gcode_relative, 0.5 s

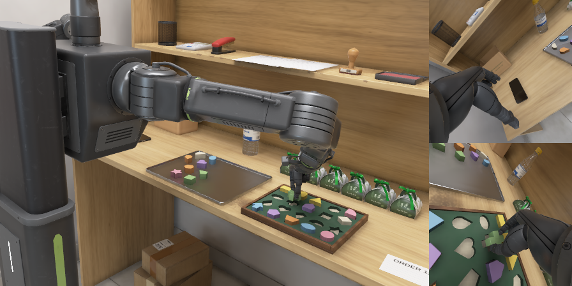R 497 -326 51, 0 0 -100, 70 71 0, 12, tips 13 21 105, 13 54 106, 5 37 55, -9 35 49, -18 34 45. L 361 413 282, 0 0 -100, -100 0 0, 81, tips 13 10 103, 18 -89 104, 3 -90 105, -11 -90 102, -24 -88 86. Base. Camera -454 -818 552, 72 61 -33, 66 -75 5

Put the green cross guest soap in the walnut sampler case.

T1 G91 G1 X0.3 Y1.0 Z-15.8 A-0.1 B0.6 C0.0 S0.0
